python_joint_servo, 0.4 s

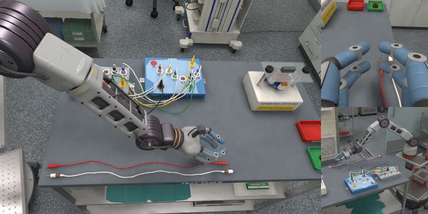R joints 30 52 91 -18 -30 98, 1032 -384 95, 86 -31 -40, -31 -95 6, 12, tips 18 -14 147, 18 14 147, -18 15 146, -18 -15 147. Torso joints 418. Base. Camera 705 -570 767, 25 49 -84, 93 -35 8
arm.servo_j([0.519, 0.901, 1.587, -0.322, -0.525, 1.711])
arm.gripper.move(0.012)
arm.move_thumb(0.018, -0.014, 0.147)
arm.move_index(0.018, 0.014, 0.147)
arm.move_middle(-0.018, 0.015, 0.146)
arm.move_ring(-0.018, -0.015, 0.147)
torso.move(0.418)
base.move(0.000, 0.000, 0.000)

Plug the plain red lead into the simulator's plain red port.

arm.servo_j([0.541, 1.037, 1.500, -0.309, -0.591, 1.765])
arm.gripper.move(0.013)
arm.move_middle(-0.018, 0.014, 0.147)
